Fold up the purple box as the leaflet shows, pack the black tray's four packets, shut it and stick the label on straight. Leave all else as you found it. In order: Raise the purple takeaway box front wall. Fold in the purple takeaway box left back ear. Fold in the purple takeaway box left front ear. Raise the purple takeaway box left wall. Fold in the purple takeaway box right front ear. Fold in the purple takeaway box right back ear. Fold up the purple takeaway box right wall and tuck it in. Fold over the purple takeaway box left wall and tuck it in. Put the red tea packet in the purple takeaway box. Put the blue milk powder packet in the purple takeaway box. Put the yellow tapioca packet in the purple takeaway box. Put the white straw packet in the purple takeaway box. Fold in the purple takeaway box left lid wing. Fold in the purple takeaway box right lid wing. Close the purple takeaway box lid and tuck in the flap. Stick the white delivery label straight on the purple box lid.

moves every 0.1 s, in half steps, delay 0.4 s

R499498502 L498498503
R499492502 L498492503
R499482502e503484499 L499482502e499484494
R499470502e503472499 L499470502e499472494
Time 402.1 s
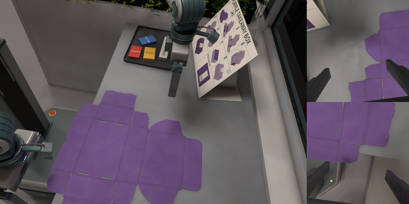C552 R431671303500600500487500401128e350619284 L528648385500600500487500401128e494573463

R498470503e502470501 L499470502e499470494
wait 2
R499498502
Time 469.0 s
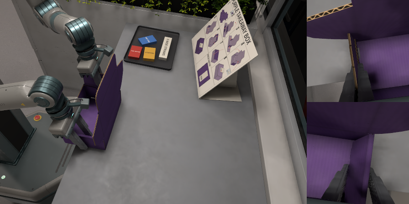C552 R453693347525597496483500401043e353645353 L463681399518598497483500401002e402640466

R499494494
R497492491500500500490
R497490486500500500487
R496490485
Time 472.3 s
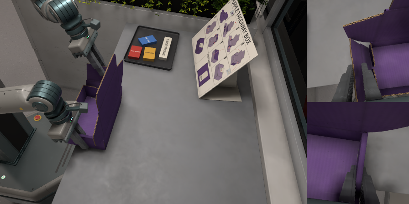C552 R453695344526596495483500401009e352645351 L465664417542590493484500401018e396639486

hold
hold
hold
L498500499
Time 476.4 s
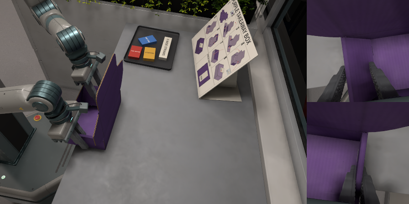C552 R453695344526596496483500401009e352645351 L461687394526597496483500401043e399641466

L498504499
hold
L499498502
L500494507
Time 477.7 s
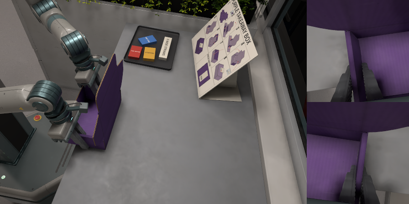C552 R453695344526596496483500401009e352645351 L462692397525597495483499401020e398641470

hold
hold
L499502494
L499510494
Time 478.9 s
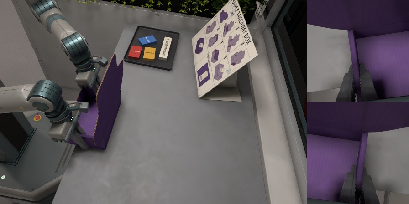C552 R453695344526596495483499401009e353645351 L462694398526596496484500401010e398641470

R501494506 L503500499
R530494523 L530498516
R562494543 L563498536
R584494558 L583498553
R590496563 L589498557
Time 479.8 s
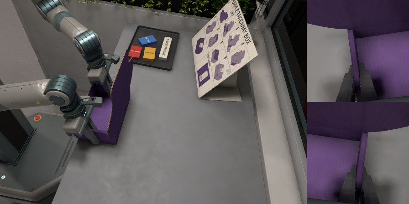C552 R469694353525597495483499401009e366643355 L477694407525597496484500401009e405639474

R592498561e603466489 L592498554
R585498559e597464494 L586498552
R559500541 L558502535
R527504521503500499517 L529504515500500500517
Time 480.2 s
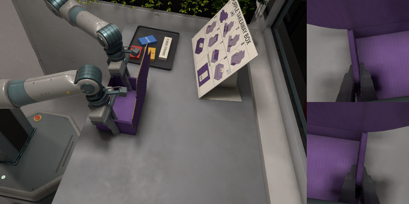C552 R484694362525597494483499401009e383640354 L492694416526597496484500401009e414634478

L504506501
R499502502
hold
hold
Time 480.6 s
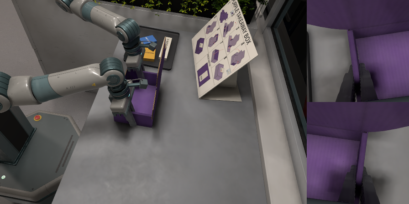C552 R496695370525597495484500401009e396635353 L505694424525597496484500401026e421630480

hold
hold
hold
R497494498 L496500495
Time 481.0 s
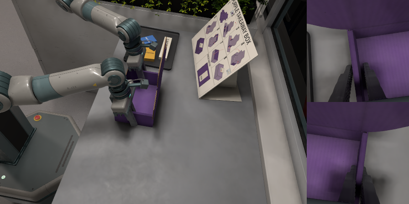C552 R496695370525597496484500401026e396635353 L504694424526597496484500401026e421630480

R492460497 L495472497
R489420495 L492440497
R486390493 L493414500
R486384488498496499504 L490406500e520484516
R493396475496482499500 L490408500
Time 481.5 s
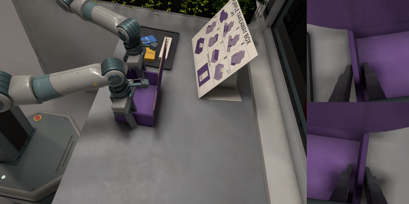C552 R496694370525597496483500401026e396635354 L504694424525597496484500401026e421630480

R504414459492466497500 L488414506
R510434446490454498500 L481444535
R515444440488448496500 L471478570502500501540
R513448439488446496500 L463504596501500506540
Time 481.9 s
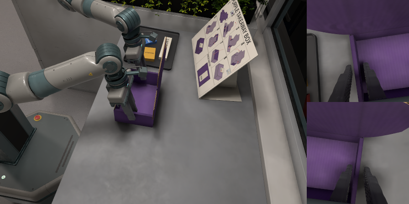C552 R494673368526596496487499401030e397634352 L503678424526597496484500401026e424628483

R514448441488446496500 L466512605500500510540
R514450441490446498500 L470518606501500516540
R515452443491450496500 L476524605504500519540
R511468459494466498500 L479524604504500522540
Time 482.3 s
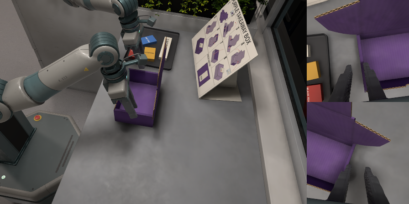C552 R496662358529596498518492402030e401632339 L499672434525597496484500401026e421627492

L479524604504500522540
R498496496 L478524606504500522534
L479524600504500522500
L485514570
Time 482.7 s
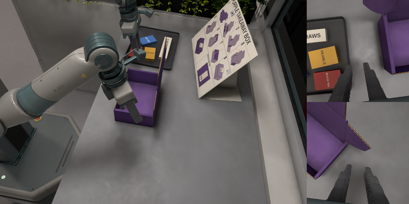C552 R499654348531595501546486413030e405629325 L495676453514599497484500401067e417624505

hold
hold
hold
hold
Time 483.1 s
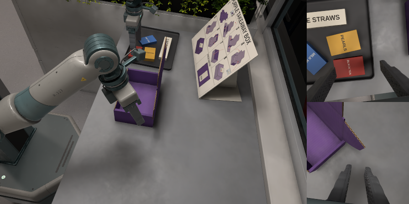C552 R499654348531595501548485413030e406628324 L492680471501600499484500401101e417620513

L498498499
hold
hold
R497498498 L498496499
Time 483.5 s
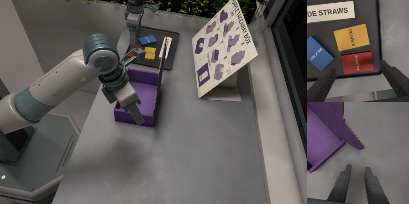C552 R499654348531595501548485413030e406628324 L491680472501600500484500401101e417620513

hold
hold
L498530499
L497562501
L496580499
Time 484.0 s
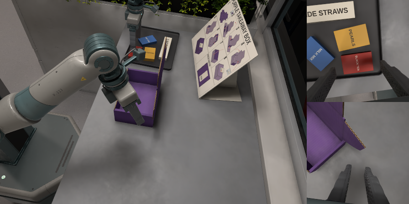C552 R499654348531595501548485413030e405628324 L492680472501600500484500401101e417620513

L496570499
L497544498500500500500
hold
hold
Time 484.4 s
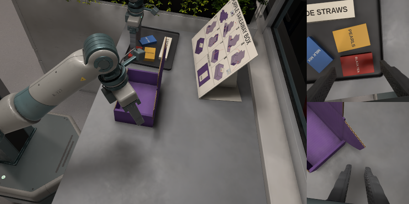C552 R499654348531595501548485413030e405628324 L491687472500600500484500401101e415621511

hold
L497498501500500500481
hold
hold
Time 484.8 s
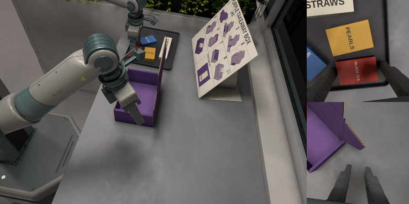C552 R499654348531595501548485413030e405628324 L491695472500600500484500401101e415623510

L498496499
L498480499
L498454499
L498430499
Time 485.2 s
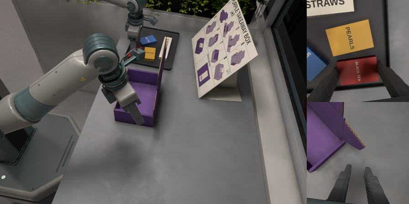C552 R499654348531595501548485413030e405628324 L491695472500600500484500401084e415623510

L498418499
L498432499
L498460499
hold
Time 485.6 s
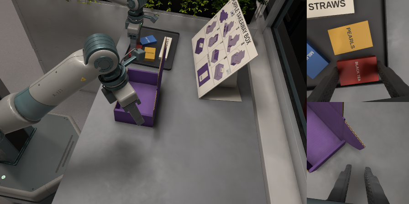C552 R499654348531595501548485413030e405628324 L491688472500600500484500401083e415621511

hold
hold
L507476486500526500500
L517456473500554500500
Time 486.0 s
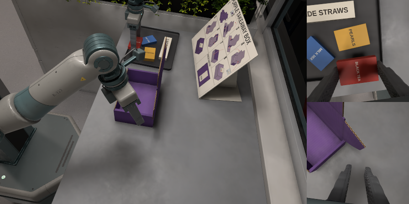C552 R499654348531595501548485413030e405628324 L491680472500600500484500401083e417620513

L527456461501582498500
L532472454500596500500
L535486449500604500500
L536488447500608500500
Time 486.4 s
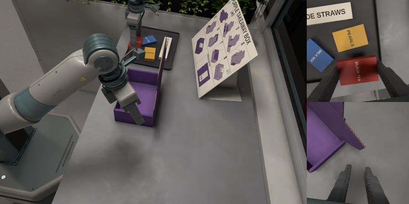C552 R499654348531595501548485413030e405628324 L493677470500600500470500405083e420618514

L536488447500608500500
L535488449498608499500
L531488438498602499500
L525490425498590499500
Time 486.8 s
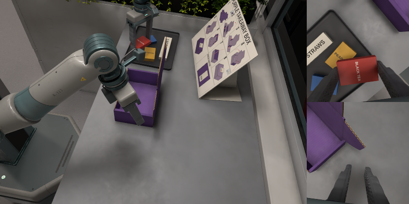C552 R499654348531595501548485413030e405628324 L500673460500600500414500449083e430611512

L510492402500560500500
L495494385500530500500
L483496374501510498500
L480496371
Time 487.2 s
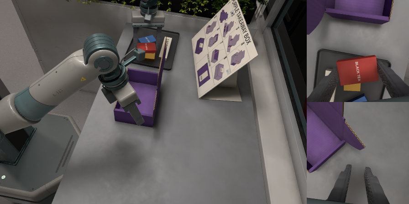C552 R499654348531595501548485413030e405628324 L505672451500600500400500502083e440606506

L480496371
L478498373498500499500
L478498373
L481504377
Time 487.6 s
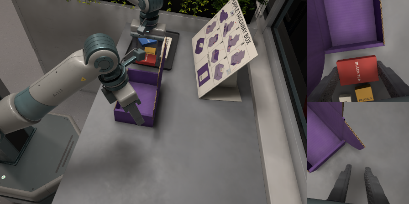C552 R499654348531595501548485413030e405628324 L503671426500600500401500516083e446608492

L485532399
L487568428
L492600463
L493612485
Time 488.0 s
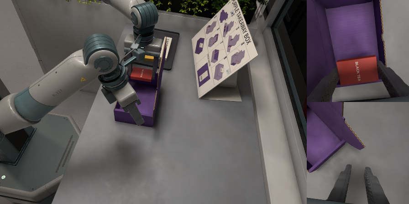C552 R499654348531595501548485413030e405628324 L500672406500600500401500516083e449610474

L498590499
L498556503
L499522502
L499506502500500500510
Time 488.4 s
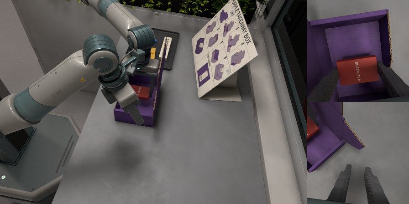C552 R499654347531595501548485413030e405628324 L498687396500600500401500516083e446614463

hold
hold
hold
L497490501
